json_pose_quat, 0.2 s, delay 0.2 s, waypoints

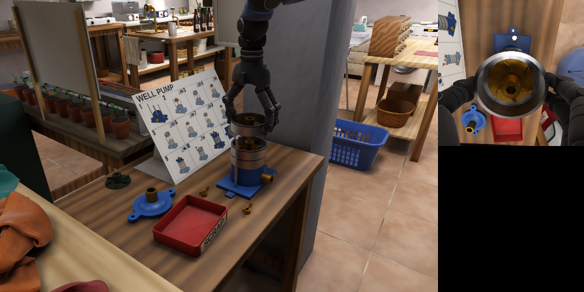R 382 -781 202, 0 0 -100, -63 77 0, 98, tips 0 -62 177, 15 59 178, -15 58 178. Base. Camera 682 -1 554, -23 -86 -46, -97 26 -1
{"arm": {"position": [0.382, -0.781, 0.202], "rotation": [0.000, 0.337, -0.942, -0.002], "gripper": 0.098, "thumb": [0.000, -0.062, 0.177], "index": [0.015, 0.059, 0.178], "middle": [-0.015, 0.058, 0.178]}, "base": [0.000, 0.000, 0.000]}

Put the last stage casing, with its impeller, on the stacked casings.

{"arm": {"position": [0.383, -0.781, 0.177], "rotation": [0.000, 0.336, -0.942, -0.001], "gripper": 0.083, "thumb": [0.000, -0.031, 0.174], "index": [0.015, 0.034, 0.177], "middle": [-0.015, 0.033, 0.176]}}
